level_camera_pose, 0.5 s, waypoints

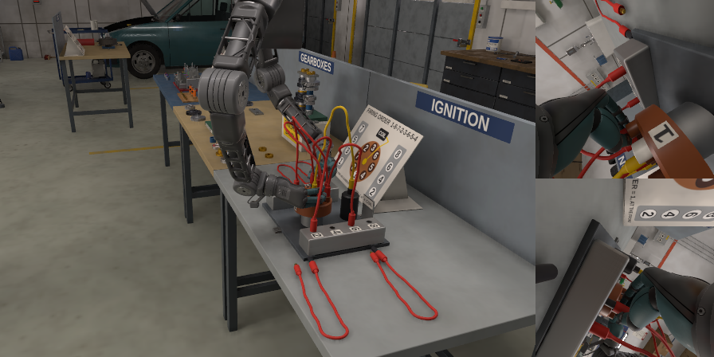R 167 597 1419, -65 13 -75, 76 0 -65, 13, tips 14 34 123, 19 61 125, 4 62 125, -13 57 122. L 166 574 1224, 88 13 46, -46 -5 89, 7, tips 12 -32 124, 21 -55 126, 7 -54 126, -13 -47 122. Base. Camera 1500, 1 39 92, 100 -2 0
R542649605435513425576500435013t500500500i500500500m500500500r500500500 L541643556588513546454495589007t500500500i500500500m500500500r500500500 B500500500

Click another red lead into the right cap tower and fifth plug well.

R542655605435513425576500435000t506534484i500479491m501488495r500498500 L541644556588513546454495589000t508462482i499523489m499512493r501504498
